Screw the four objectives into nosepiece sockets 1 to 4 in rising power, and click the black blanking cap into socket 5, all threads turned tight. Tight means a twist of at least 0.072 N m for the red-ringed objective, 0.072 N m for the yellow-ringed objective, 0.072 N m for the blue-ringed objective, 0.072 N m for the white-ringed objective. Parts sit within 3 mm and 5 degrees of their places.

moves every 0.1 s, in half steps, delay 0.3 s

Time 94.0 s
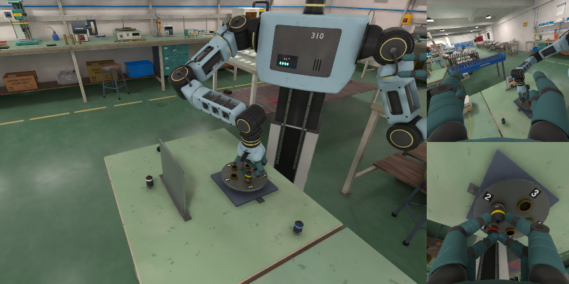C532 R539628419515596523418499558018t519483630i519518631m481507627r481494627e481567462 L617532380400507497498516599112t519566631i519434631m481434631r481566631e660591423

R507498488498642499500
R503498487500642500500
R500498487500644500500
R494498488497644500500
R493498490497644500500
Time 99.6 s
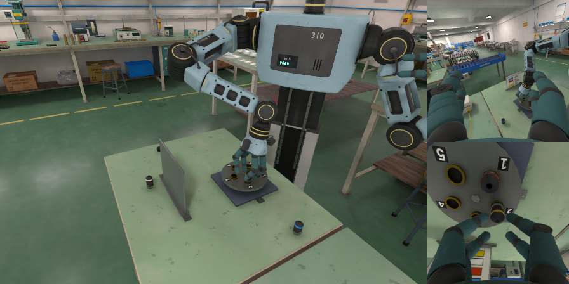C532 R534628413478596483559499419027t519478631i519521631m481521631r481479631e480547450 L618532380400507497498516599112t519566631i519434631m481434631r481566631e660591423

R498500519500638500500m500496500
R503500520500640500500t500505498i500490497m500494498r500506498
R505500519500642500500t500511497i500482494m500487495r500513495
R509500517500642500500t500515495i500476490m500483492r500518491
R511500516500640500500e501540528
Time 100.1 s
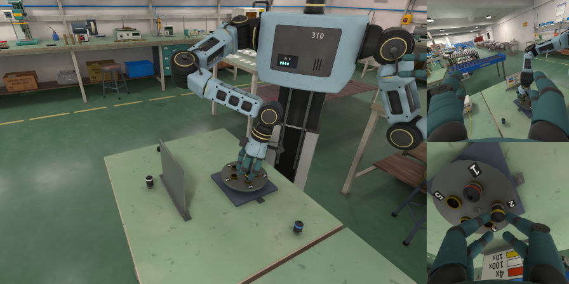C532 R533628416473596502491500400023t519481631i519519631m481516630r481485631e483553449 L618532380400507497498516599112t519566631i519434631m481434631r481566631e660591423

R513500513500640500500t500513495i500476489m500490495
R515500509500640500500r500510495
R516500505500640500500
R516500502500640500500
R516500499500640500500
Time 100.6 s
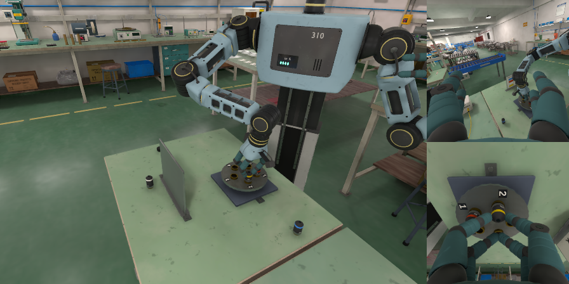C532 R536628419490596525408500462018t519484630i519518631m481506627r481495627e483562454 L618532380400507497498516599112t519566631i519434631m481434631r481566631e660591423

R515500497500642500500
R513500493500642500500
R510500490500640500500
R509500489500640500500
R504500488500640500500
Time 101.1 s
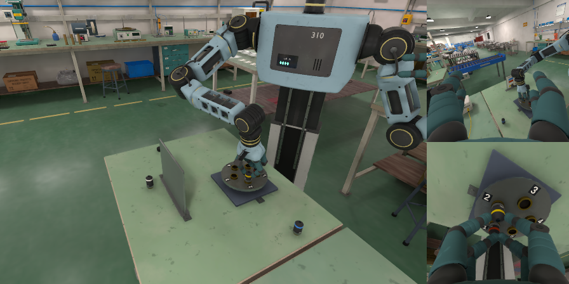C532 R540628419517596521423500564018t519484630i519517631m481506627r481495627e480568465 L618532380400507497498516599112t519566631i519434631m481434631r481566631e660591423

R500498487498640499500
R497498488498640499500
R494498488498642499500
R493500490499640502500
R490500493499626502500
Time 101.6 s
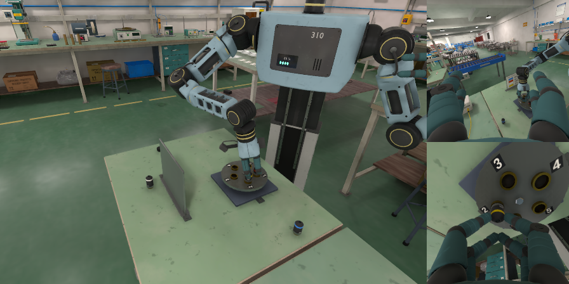C532 R541628415526596496520499598018t519483630i519517631m481506627r481495627e478572477 L617532380400507497498516599112t519566631i519434631m481434631r481566631e660591423

R491498495497610500500
R492498497497590500500
R493498500497574500500
R496498499498546499500
hold
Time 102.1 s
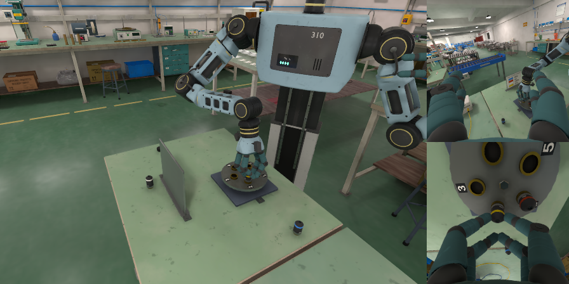C532 R538628412510597476593500536018t519483630i519517631m481506627r481495627e483580483 L618532380400507497498516599112t519566631i519434631m481434631r481566631e660591423

hold
R500498500499502502500
hold
hold
Rt500511497i500483494m500493497r500507497
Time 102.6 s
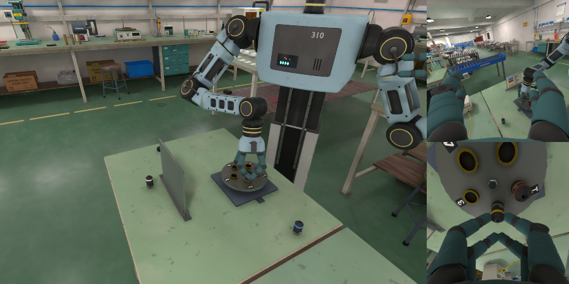C532 R537628412501596473600499503018t519483630i519517631m481506627r481495627e487583484 L618532380400507497498516599112t519566631i519434631m481434631r481566631e660591423

R502494501t500504499i500494498m500498499r500502499
R502484501t500499500i500501500m500501500r500499500
R501474498498498499500t500497500i500503500m500503500r500497500
R511468489497494498500t500495500i500506500m500505500r500495500
R524468473492486494500t500491500i500510500m500515502r500484502
R542478446486474489500t500492500m500517503r500483503
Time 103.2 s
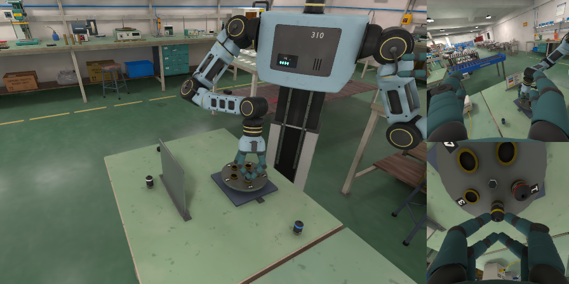C532 R537627412500596473600500502019t519482631i519517631m481507627r481494627e487583484 L617532380400507497498516599112t519566631i519434631m481434631r481566631e660591423

R556492427479460484500i500506500m500515503r500485503
R567504413470448480500r500491502
R574510408461440478500m500505501r500495501
R576510405453438479500
R575512406449440481500r500498500
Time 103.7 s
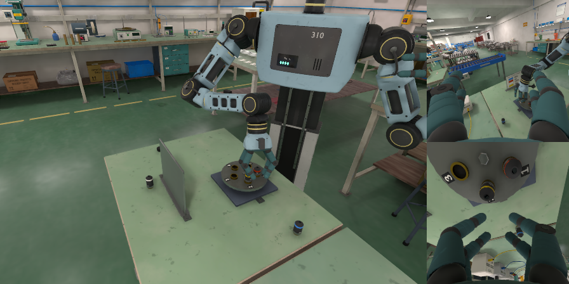C532 R544622403510594467599495516037t519473631i519527631m481523630r481478630e489583478 L618532380400507497498516599112t519566631i519434631m481434631r481566631e660591423

R568514416452450483500
R559514427460462487500
R546516444472476491500
R532516459481486495500
R518512476490492497500
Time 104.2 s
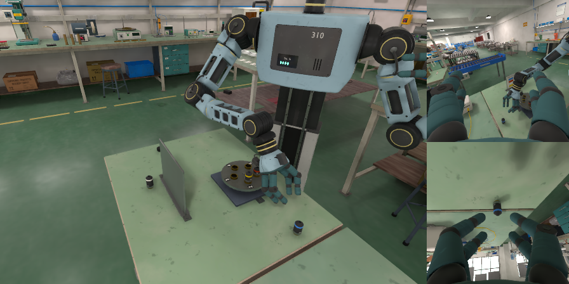C532 R561624382542577452580494559039t519472631i519528631m481527631r481473631e493584471 L618532380400507497498516599112t519566631i519434631m481434631r481566631e660591423

R510510487
hold
R502504501
hold
hold
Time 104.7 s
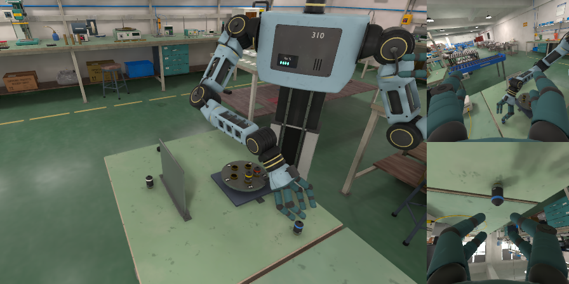C532 R568627372551568448572499569039t519472631i519528631m481527631r481472631e498584465 L618532380400507497498516599112t519566631i519434631m481434631r481566631e660591423

hold
R504514498t500503500i500497500m500497500r500503500
R508530493i500495499m500495500r500505500
R508542493i500497500m500498500r500503500
R505544496t500503500i500494499m500495499r500505499
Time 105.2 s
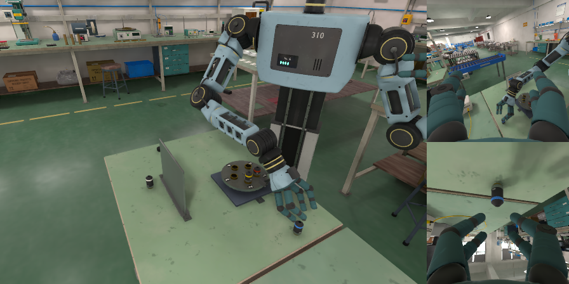C532 R569628372551568447572499569039t519472631i519528631m481527631r481472631e499584465 L618532380400507497498516599112t519566631i519434631m481434631r481566631e660591423

R503534500t500499500i500500501m500501500r500500501
R502520501t500500501i500501500
Rm500502501
Ri500501500r500499500
hold
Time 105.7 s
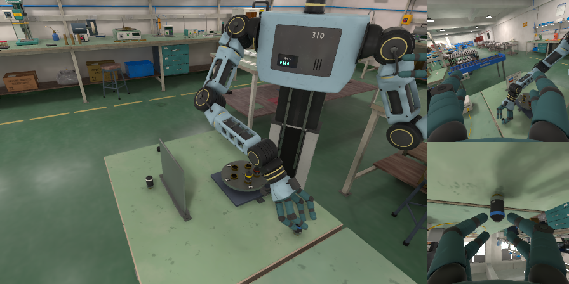C532 R570637371551568447572499569031t519476631i519523631m481523630r481477631e502585464 L618532380400507497498516599112t519566631i519434631m481434631r481566631e660591423

hold
Rt500506499i500490500m500489500r500506500
Rr500511500
Rt500506500i500495500m500495500r500505500
Rt500505500i500495500m500496500r500506500
Rt500502500i500496499m500496499r500503499
Rt500505497i500489496m500490496r500509496
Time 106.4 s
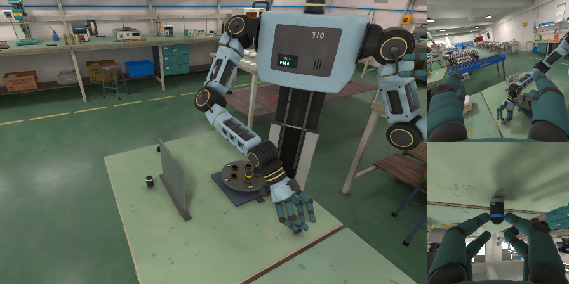C532 R570637371551568447572499569022t519480631i519518631m481517631r481481631e503586464 L618532380400507497498516599112t519566631i519434631m481434631r481566631e660591423

Rt500509496i500483493m500485494r500514494
Rt500510496i500483493m500487494r500513494
Rt500511496i500483493m500490496
Rm500494498r500506498
hold
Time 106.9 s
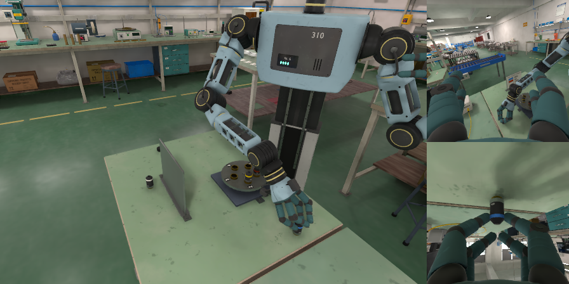C532 R570637370551568447572499569019t519481630i519516631m481506628r481492628e503586464 L618532380400507497498516599112t519566631i519434631m481434631r481566631e660591423

Rt500510497
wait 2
R498488503
R495478506e486494499
R480468520
R462462536499498502500
R438460554502498501500
R419460569502496501500
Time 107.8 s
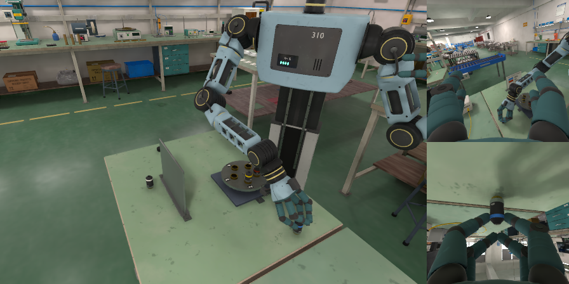C532 R570636371551568447572499569019t519482630i519516631m481505628r481493628e502585464 L618532380400507497498516599112t519566631i519434631m481434631r481566631e660591423

R402460578
R394458585502496501500e407450585
R392460591502496501500e409438592
R394460595500494500500e417426598
R401462605e430418607
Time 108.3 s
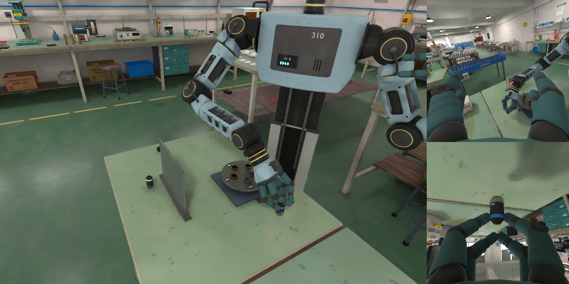C532 R556627382551569448571500570019t519482630i519516631m481505628r481493628e488582475 L618532380400507497498516599112t519566631i519434631m481434631r481566631e660591423

R412466611500494497500
R432476611500494497500
R452488602498494499500
R472504579498494499500
R483516555
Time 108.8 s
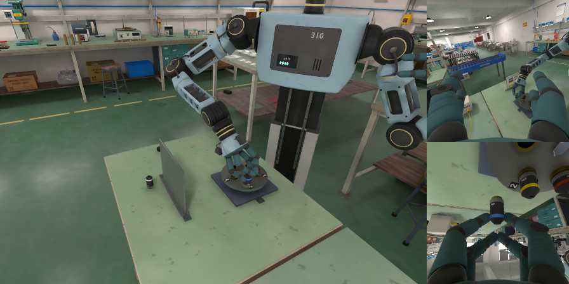C532 R534619404552569450569500572019t519482630i519516631m481505628r481493628e470565498 L617532380400507497498516599112t519566631i519434631m481434631r481566631e660591423

R491520531
R496518515
hold
hold
hold
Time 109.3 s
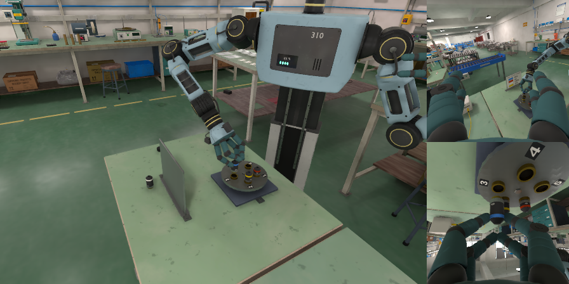C532 R526619420555568451567500574019t519482630i519516631m481505628r481493628e467554511 L617532380400507497498516599112t519566631i519434631m481434631r481566631e660591423

hold
hold
hold
R502498501
hold
hold
R502500501
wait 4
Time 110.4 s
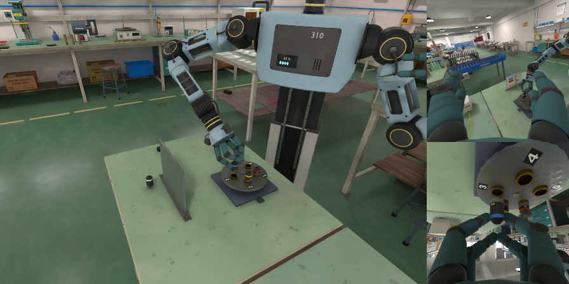C532 R527621420555568451567500574019t519482630i519516631m481505628r481493628e467554511 L617532380400507497498516599112t519566631i519434631m481434631r481566631e660591423

hold
R502508501
R503516502
R503520502
R502516501
R500512500
R500508500
R499504502500508500500
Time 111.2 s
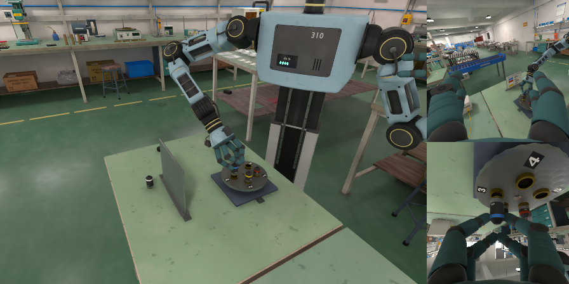C532 R527623420555568451567500574019t519482630i519516631m481505628r481493628e467555511 L617532380400507497498516599112t519566631i519434631m481434631r481566631e660591423

R500500503500516500500
R500500503500528500500
R500500503500536500500
R500500503500540500500
R500500503498538499500
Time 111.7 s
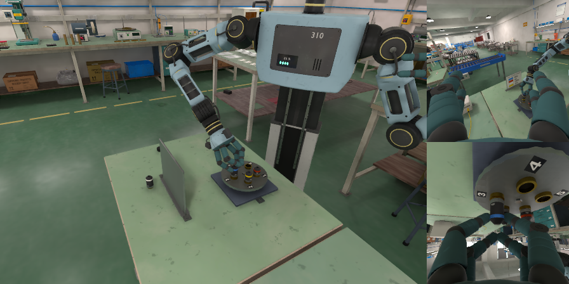C532 R527625420553568449570500572018t519482630i519516631m481505628r481493628e468556511 L617532380400507497498516599112t519566631i519434631m481434631r481566631e660591423

R499500502498530499500
R499500502500518500500
R499500502500510500500
hold
hold
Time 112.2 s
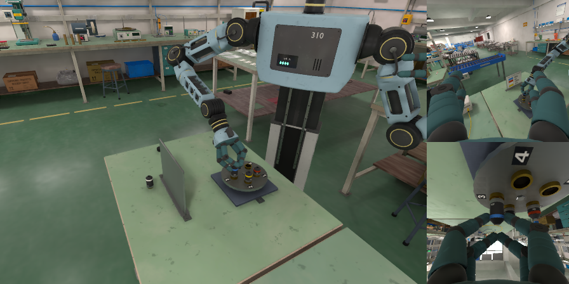C532 R526625420539568438585500552018t518482631i519516631m481505628r481493628e471559516 L617532380400507497498516599112t519566631i519434631m481434631r481566631e660591423

hold
R499500502500498500500t500508498i500487496m500496498r500504498
R500500503502494501500t500503499i500496498m500498499r500501499
R502500501505482504500t500499500i500501500m500501500r500499500
R502500501510468507500t500497500i500503500m500503500r500497500
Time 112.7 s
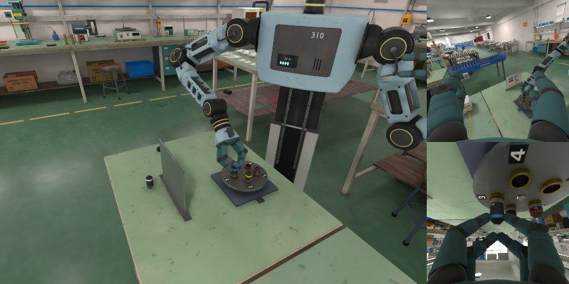C532 R526625420535568435588499547018t518482631i519516631m481505628r481493628e472561518 L618532380400507497498516599112t519566631i519434631m481434631r481566631e660591423

R501498498515446514500t500495500i500505500m500505500r500495500
R506496499518424516500t500492500i500508500m500515502r500488502
R508492499519404522500t500495500i500506500m500515502r500487502
R512490504516392525500t500499500m500513502r500489502
R511492506512386527500m500508502r500493502
